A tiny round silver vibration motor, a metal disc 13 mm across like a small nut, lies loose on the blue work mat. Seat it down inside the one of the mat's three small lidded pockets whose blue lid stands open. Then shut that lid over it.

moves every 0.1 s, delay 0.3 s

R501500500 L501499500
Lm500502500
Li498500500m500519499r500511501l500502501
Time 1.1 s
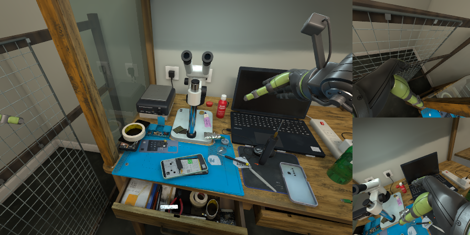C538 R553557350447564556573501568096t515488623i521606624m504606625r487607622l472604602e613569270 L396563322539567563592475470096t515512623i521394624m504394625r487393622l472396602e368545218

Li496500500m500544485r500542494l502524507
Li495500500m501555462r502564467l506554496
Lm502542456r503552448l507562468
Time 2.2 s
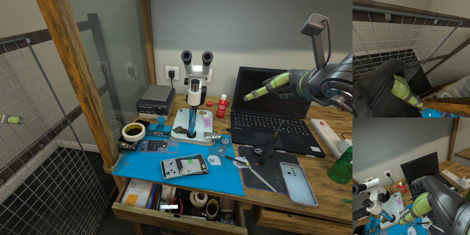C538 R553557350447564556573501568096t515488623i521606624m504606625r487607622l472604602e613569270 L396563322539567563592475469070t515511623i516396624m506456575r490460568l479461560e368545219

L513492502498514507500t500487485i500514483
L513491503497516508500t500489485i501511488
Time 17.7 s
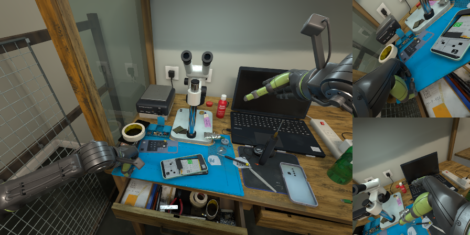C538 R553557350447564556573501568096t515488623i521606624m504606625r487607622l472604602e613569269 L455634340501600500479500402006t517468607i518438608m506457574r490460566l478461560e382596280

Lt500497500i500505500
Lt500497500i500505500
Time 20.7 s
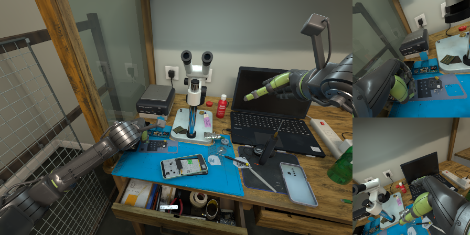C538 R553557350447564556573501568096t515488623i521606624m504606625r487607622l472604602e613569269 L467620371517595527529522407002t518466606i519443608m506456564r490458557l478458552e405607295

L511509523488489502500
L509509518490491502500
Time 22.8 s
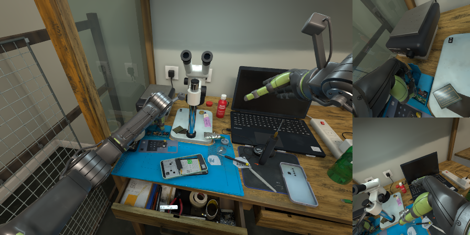C537 R557553352446564555572501569096t515488623i521606624m504606625r487607622l472604602e617565272 L479625393511599503560496420002t518466606i519443608m506456564r490458557l478458552e442593313

L500503502502498500500
L500503501
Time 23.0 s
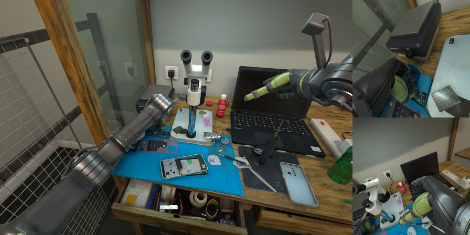C537 R557553352446564555572501569096t515488623i521606624m504606625r487607622l472604602e617565272 L479626394511599504562497422002t518466606i519443608m506456564r490458557l478458552e443593313

L499503500501499500500
L499504499
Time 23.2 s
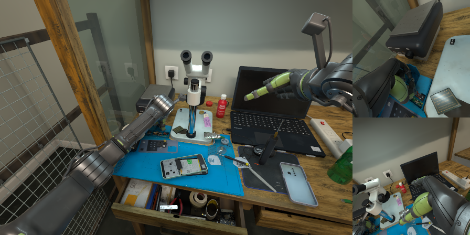C537 R557553352446564555572501569096t515488623i521606624m504606625r487607622l472604602e617565272 L479627395511599506564498423002t518466606i519443608m506456564r490458557l478458552e444593312

L499504499t500497499
L499499499t500496499i501505498m500500501l501501501
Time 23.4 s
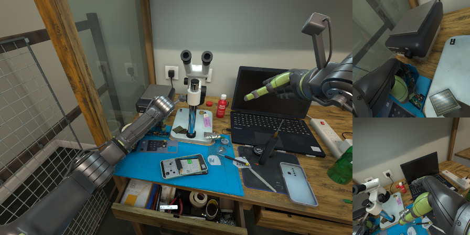C537 R557553352446564555572501569096t515488623i521606624m504606625r487607622l472604602e617565272 L480628395510599507564498423002t518466606i519444608m506456564r490458557l478458552e444593312

hold
Lt500496498
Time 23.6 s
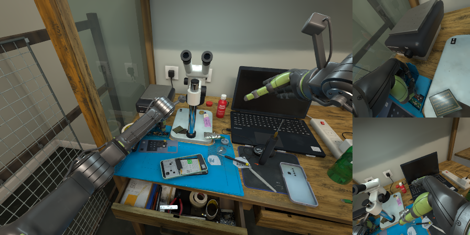C537 R557553352446564555572501569096t515488623i521606624m504606625r487607622l472604602e617565272 L479628395510599507564499424002t518466606i519444608m506456564r490458557l478458552e444594312

hold
hold
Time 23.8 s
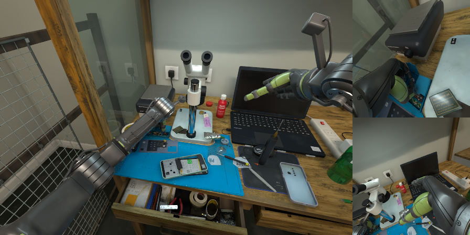C537 R557553352446564555572501569096t515488623i521606624m504606625r487607622l472604602e617565272 L479628395510599507564499424002t518466607i519444608m506456565r490458557l478459552e444594312

hold
Lt500496498m500500499l500500499
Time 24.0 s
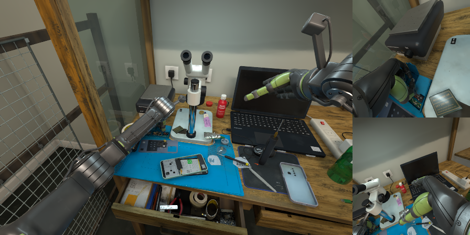C537 R557553352446564555572501569096t515488623i521606624m504606625r487607622l472604602e617565272 L479628395510599507564499424002t517466607i519444608m506456565r490458557l479459553e444594312

L500499499t500498499i500502499m500500499l500500499
Lt500501500i500499500m500500501l500500501
Lt500503500i500497500m500500501l500500501
Lt500505501i500496500
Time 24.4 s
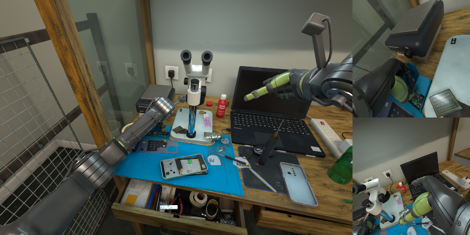C537 R557553352446564555572501569096t515488623i521606624m504606625r487607622l472604602e617565272 L479628395510599507564499424002t517466607i519444608m506456565r490458557l478459553e444594312

Lt500504501
Lt500503500
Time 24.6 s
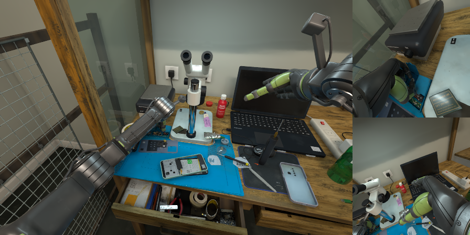C537 R557553352446564555572501569096t515488623i521606624m504606625r487607622l472604602e617565272 L479628395510599507564499424002t517466607i519444608m506456564r490458557l478459552e444594312

L499496499t500502500
L499491498500500499500
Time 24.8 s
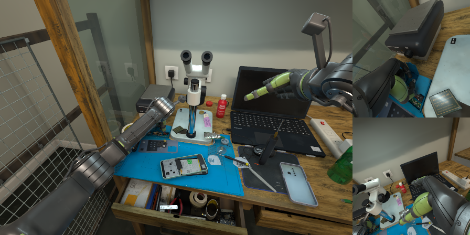C537 R557553352446564555572501569096t515488623i521606624m504606625r487607622l472604602e617565272 L479628395510599507564499424005t517468606i519442608m506456565r490458557l478459553e444594312

L499487497501504498500t500499501i499498500m500500502r500501502l501500501
L498485496503508497500t500497500m500501505l501501504
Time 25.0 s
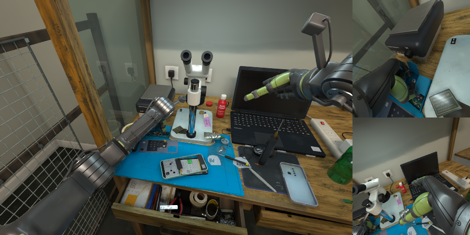C538 R553557350447564556573501568096t515488623i521606624m504606625r487607622l472604602e612569269 L476632394511599507563499423007t517470607i519440608m506456565r490458557l478459553e440598312

L498485495504512496500m500500506r501503504
L498485495506514496500m500500505r501503504l500500503
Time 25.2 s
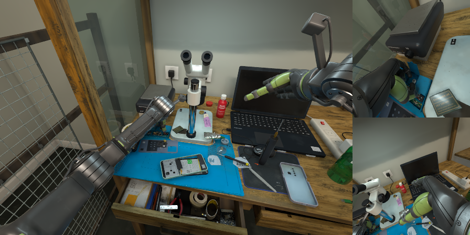C537 R557553352446564555572501569096t515488623i521606624m504606625r487607622l472604602e617565272 L479627395511599507564498424008t517471607i519440608m506456565r490458557l478459553e444594312

L499485495508515498500m500501503l500500502
L499486495509514500500m500500502r500500502l500500502
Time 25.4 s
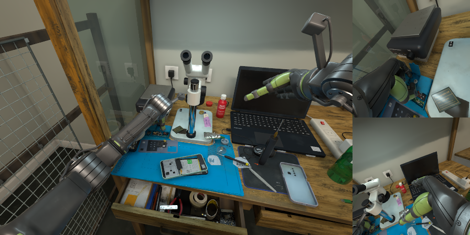C537 R557553352446564555572501569096t515488623i521606624m504606625r487607622l472604602e617565272 L479624394513599508560499420008t517470607i518439608m506456567r490458559l478460554e441594312

L500488494510514502500m500500502r500500502
L500490494510513504500
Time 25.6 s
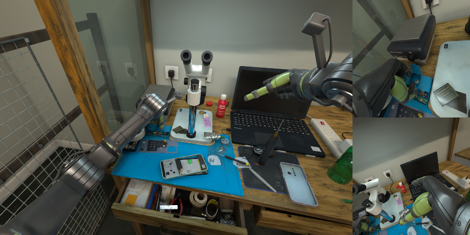C537 R557553352446564555572501569096t515488623i521606624m504606625r487607622l472604602e617565272 L479621394517598511551500414006t517468607i518438608m506456571r490461562l478460557e436596310

L500491494510512505500r500500502
L500491494511512506500r499499502l501501501
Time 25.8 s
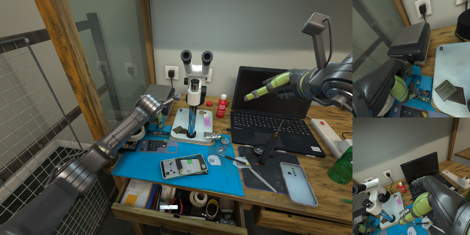C538 R553557350447564556573501568096t515488623i521606624m504606625r487607622l472604602e612569269 L476622392519597515541506409006t517468607i518438608m506457573r491461563l478460558e427601308

L501493494511512508500
L501494494511511508500r500499501
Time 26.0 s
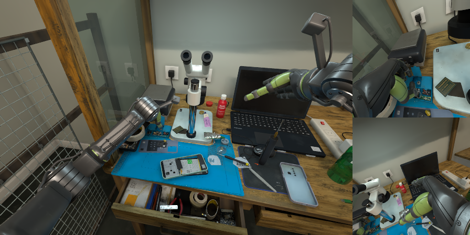C538 R553557350447564556573501568096t515488623i521606624m504606625r487607622l472604602e612569269 L476620391518596520531514406006t517468607i518438608m506456574r491461564l478460559e423602307

L500495494511509508500
L499496494512508508500e485500493
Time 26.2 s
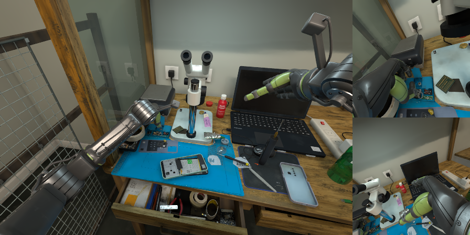C538 R553557350447564556573501568096t515488623i521606624m504606625r487607622l472604602e612569269 L476618390515595527522523405006t517468607i518438608m506456574r490461565l478460559e419603305

L500497495511507508500
L500498496509506506500
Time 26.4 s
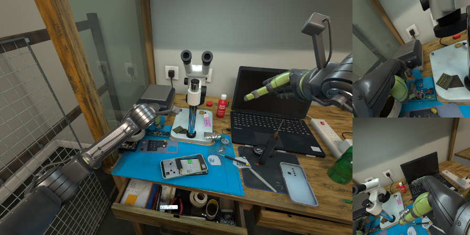C538 R553557350447564556573501568096t515488623i521606624m504606625r487607622l472604602e612569269 L476617389512594533512532406006t517468607i518438608m506456574r490460566l479461560e416603303

L500499497506504503500
L499499498502501501500
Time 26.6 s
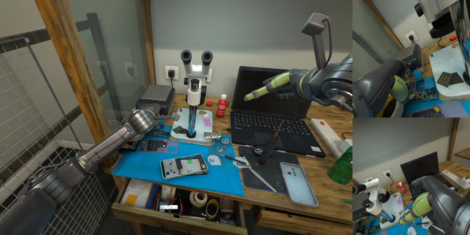C538 R553557350447564556573501568096t515488623i521606624m504606625r487607622l472604602e612569269 L476616388509591541504540409006t517468607i518438608m506456574r490460566l479461560e413603302

hold
hold
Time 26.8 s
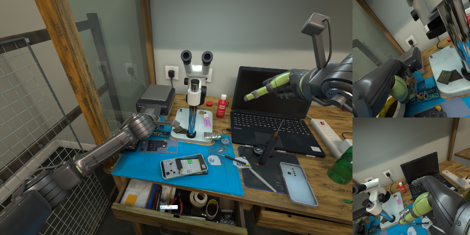C538 R553557350447564556573501568096t515488623i521606624m504606625r487607622l472604602e612569269 L476616388506588547498547412006t517468607i518438608m506456574r490460566l479461560e411604301

hold
hold
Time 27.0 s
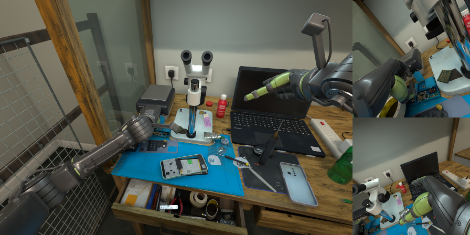C538 R553557350447564556573501568096t515488623i521606624m504606625r487607622l472604602e612569269 L476616388506587548496548413006t517468607i518438608m506456574r490460566l479461560e410604300

Lt502499500i500499501m500500501
Lt519490502i499488507m500499512r500501503
Lt539474497i500456509m498479541r499497524l500502509
Lt544457485i504436498m497430548r495463552l494486536
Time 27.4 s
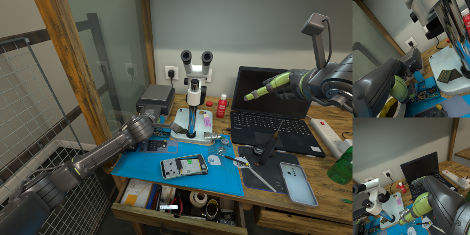C538 R553557350447564556573501568096t515488623i521606624m504606625r487607622l472604602e612569269 L476616388506588548497548412006t517468607i518438608m506456574r490460566l479461560e411604300

Lt528447472i506440486m498398518r492410538l483445542
Lt504451468i508465483m500415491r493404509l480419517
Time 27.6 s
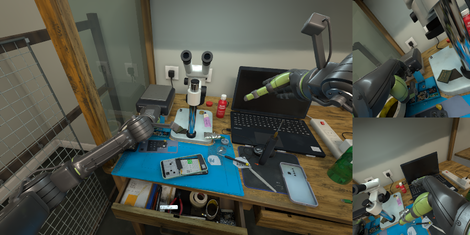C538 R553557350447564556573501568096t515488623i521606624m504606625r487607622l472604602e612569269 L476616388506588548497548412005t522466607i518435611m506457577r490460567l479461560e411604300

Lt491468477i506486490r497435484l485432491
Lt490486490i503497498m501490492l495467484
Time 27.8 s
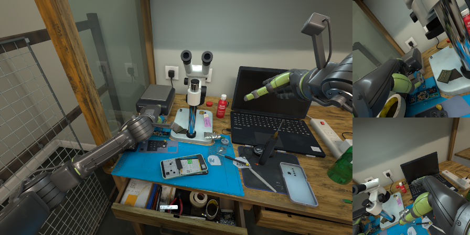C538 R553557350447564556573501568096t515488623i521606624m504606625r487607622l472604602e612569269 L476616388506588548497548412014t555446606i518397619m504436616r489457594l480462573e411604300

Lt494502503i496516513m500514509r501500500l500491492
Lt494517511i491548526m500559518r502535516l502512509
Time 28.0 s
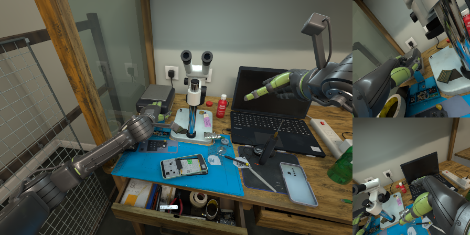C538 R553557350447564556573501568096t515488623i521606624m504606625r487607622l472604602e612569269 L476616388506588548497548412033t568411584i523365605m503362615r483383617l464413605e411604300

Lt487531513i491576522m501594491r505582504l509552515
Lt477542506i497573508m502584457r506588468l516577488
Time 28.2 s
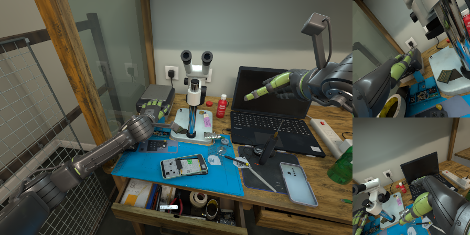C538 R553557350447564556573501568096t515488623i521606624m504606625r487607622l472604602e612569269 L476616388506588548497548412026t560398574i526362602m504352608r482362604l459381590e411604300

Lt471540496i500542499m502545451r505560451l515563462
Li501514497r503520462l513529458
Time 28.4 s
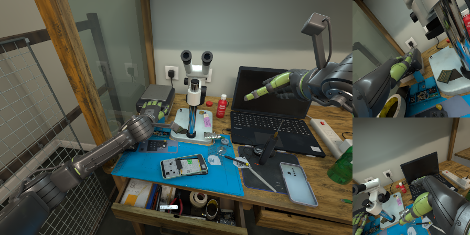C538 R553557350447564556573501568096t515488623i521606624m504606625r487607622l472604602e612569269 L476616388506588548497548412012t556402580i521379616m504372620r483371610l460382591e411604300

Lt487516498i500504499
Lt495506499m500501497r501501493l500500493
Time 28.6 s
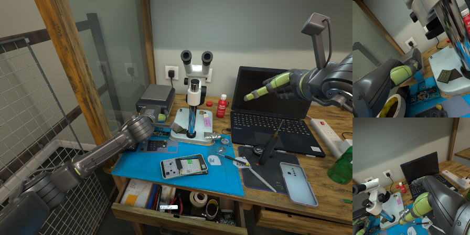C538 R553557350447564556573501568096t515488623i521606624m504606625r487607622l472604602e612569269 L476616388506588548497548412000t545425587i516433629m505445604r487440608l465433603e411604300

L502499502501500500500t497504498i500505499r500500495
L506498508503499501500t498502498i500504499m500500499l500500499
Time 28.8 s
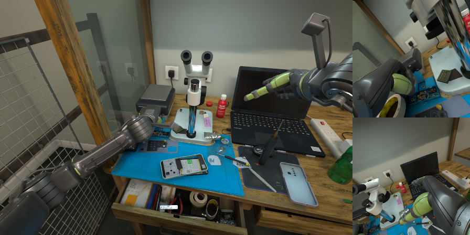C538 R553557350447564556573501568096t515488623i521606624m504606625r487607622l472604602e612569269 L476616387506588548497548412000t527448583i517447626m506456577r490460574l477461567e411604300

L510497515505498501500i500502499
L509497524506498500500
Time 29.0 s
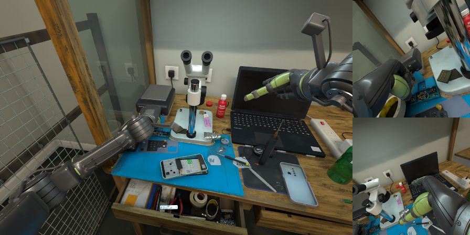C538 R553557350447564556573501568096t515488623i521606624m504606625r487607622l472604602e612569269 L476616388506588548497548412000t523454582i517449625m506456575r490460570l478461561e411604300

L508499530505498500500
L506502528503499500500
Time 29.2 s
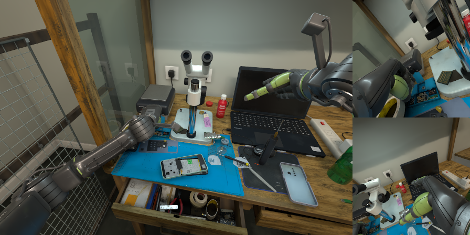C538 R553557350447564556573501568096t515488623i521606624m504606625r487607622l472604602e613569269 L477615389505587550497550413000t521455580i517452625m506457574r490460567l477461560e412604301

L504505521502499500500i500498501
L501509512
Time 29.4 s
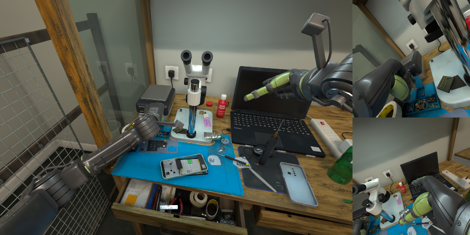C538 R553557350447564556573501568096t515488623i521606624m504606625r487607622l472604602e612569269 L479615394504585553498553415000t521456580i517454624m506456574r490460566l478461560e417604303

L500510502
L498507492499501499500
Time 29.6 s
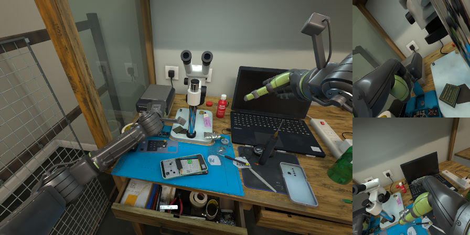C538 R553557350447564556573501568096t515488623i521606624m504606625r487607622l472604602e612569269 L481616401504584555499555416000t521456580i518454624m506456574r490460566l478461560e421604305

L496503486498502499500e488501496
L494501482497502500500e484499495
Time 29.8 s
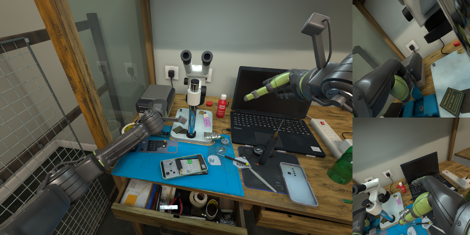C538 R553557350447564556573501568096t515488623i521606624m504606625r487607622l472604602e612569269 L481618404503583556499556417000t521456580i518453624m506456574r490460566l478461560e423604305

L492502480496501500500
L491506480496501500500
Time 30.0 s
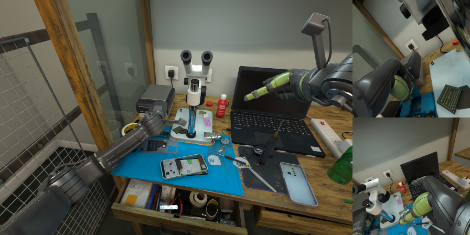C538 R553557350447564556573501568096t515488623i521606624m504606625r487607622l472604602e612569269 L481620403504583555499555417000t521456580i518452625m506456574r490460566l478461560e423605304

L491510482496501500500
L491512486
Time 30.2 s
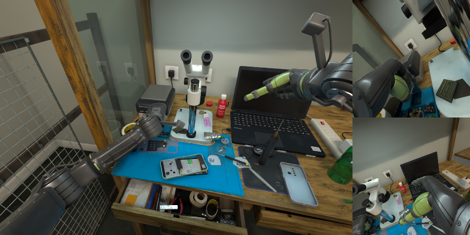C538 R553557350447564556573501568096t515488623i521606624m504606625r487607622l472604602e612569269 L480620399505584553498554416000t521456580i518452625m506456574r490460566l478461560e419605303

L493512490499501500500
L495510494
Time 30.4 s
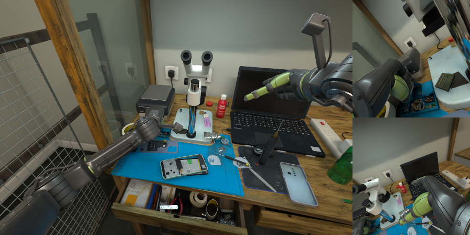C538 R553557350447564556573501568096t515488623i521606624m504606625r487607622l472604602e612569269 L478622395505586551497551414000t521456580i518452625m506456574r490460566l478461560e416606301

L498508497
L500508498
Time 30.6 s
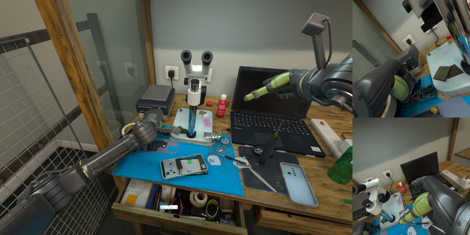C538 R553557350447564556573501568096t515488623i521606624m504606625r487607622l472604602e612569269 L477624392505587549497549413000t521456580i518452625m506456574r490460566l478461560e413607299

L500508499
L500509499
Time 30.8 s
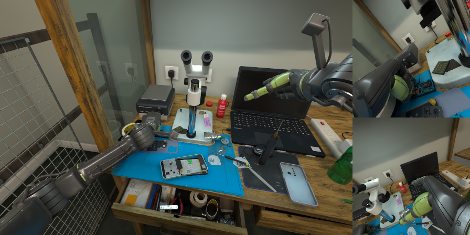C538 R553557350447564556573501568096t515488623i521606624m504606625r487607622l472604602e612569269 L475627391506587549496549413000t521456580i518452625m506456574r490460566l478461560e412608298

L500509500
Li500501500
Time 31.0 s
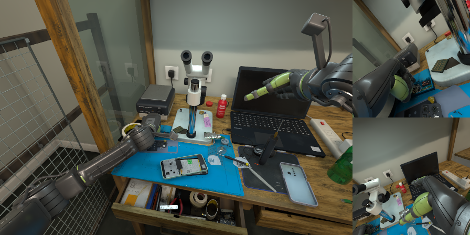C538 R553557350447564556573501568096t515488623i521606624m504606625r487607622l472604602e612569269 L475628390506587549496549413000t521456580i517452625m506456574r490460566l478461560e412608297

L500509500498500501500
hold
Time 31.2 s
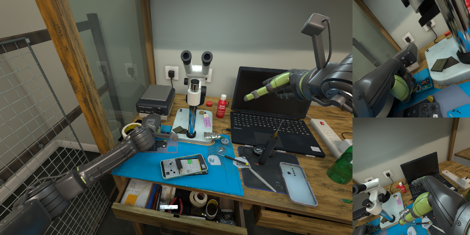C538 R553557350447564556573501568096t515488623i521606624m504606625r487607622l472604602e612569270 L475629391506587549496550413000t521456580i517451625m506456574r490460566l478461560e412609297

L499509500i500502499
L499504499
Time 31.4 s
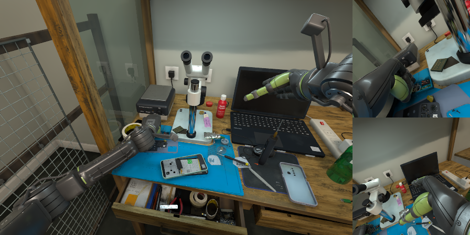C537 R559552354446564555573501569096t515488623i521606624m504606625r487607622l472604602e619564274 L481623394506586550497550414000t521456580i517451625m506456574r490460566l478461560e419604300

L499491499498501500500i500503499
L499476496498502500500e492487507
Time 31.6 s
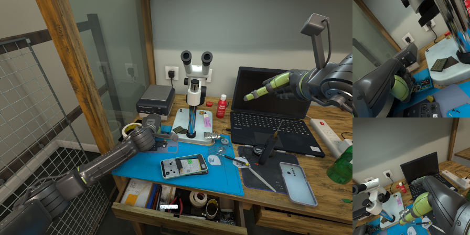C537 R559552354446564555573501569096t515488623i521606624m504606625r487607622l472604602e619564274 L481623394505587550497550413000t521456580i517451625m506456574r490460566l478461560e419604300

L499463488498505500500
L499462478497506500500i500499500
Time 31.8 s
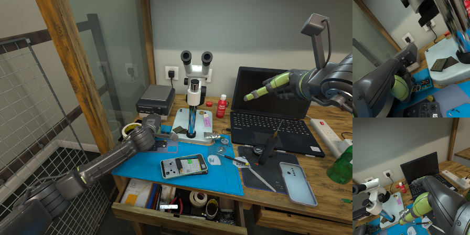C537 R559552354446564555573501569096t515488623i521606624m504606625r487607622l472604602e619564274 L481623393505587549497549413000t521456580i517450625m506456574r490460566l478461560e419603300

L499465470497506499500
L500469466497505499500
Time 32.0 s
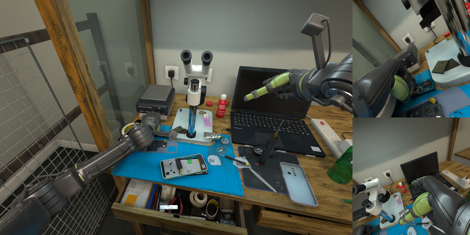C538 R553557350447564556573502568096t515488623i521606624m504606625r487607622l472604602e612569269 L475624390507588548495548412000t521456580i517453624m506456574r490460566l478461560e411606298

L500473462
L501479463e490493497
